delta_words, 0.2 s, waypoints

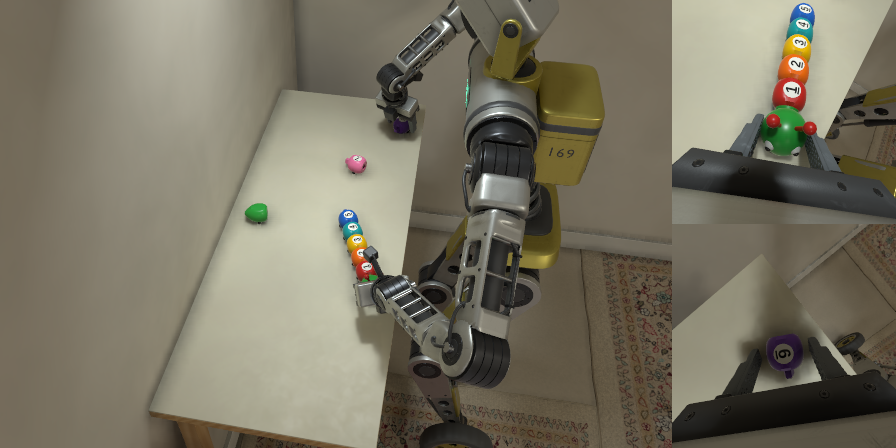R 189 1131 1464, 22 93 31, 81 0 -59, 65. L 82 1134 873, -16 74 65, 97 0 23, 55. Base. Camera 1898, 0 73 69, 100 0 0

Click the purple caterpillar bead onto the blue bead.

R right 1 down 6 tipaway 0 open 1 L right 0 tipaway 0 close 13 B500500500
